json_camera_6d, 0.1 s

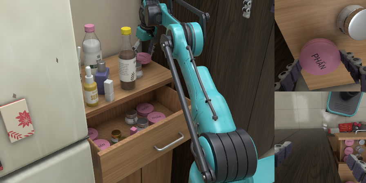R 448 -279 1056, 2 84 54, -92 23 -32, 116. L 24 -168 1385, -13 72 68, -79 35 -51, 85. Camera 1576, -2 -84 -54
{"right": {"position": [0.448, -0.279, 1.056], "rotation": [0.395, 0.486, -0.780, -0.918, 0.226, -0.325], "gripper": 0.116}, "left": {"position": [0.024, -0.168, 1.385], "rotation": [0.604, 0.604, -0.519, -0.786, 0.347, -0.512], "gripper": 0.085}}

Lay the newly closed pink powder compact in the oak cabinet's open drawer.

{"right": {"position": [0.448, -0.279, 1.055], "rotation": [0.395, 0.488, -0.778, -0.919, 0.226, -0.324], "gripper": 0.116}, "left": {"position": [0.036, -0.182, 1.331], "rotation": [0.711, 0.550, -0.439, -0.686, 0.403, -0.605], "gripper": 0.080}}
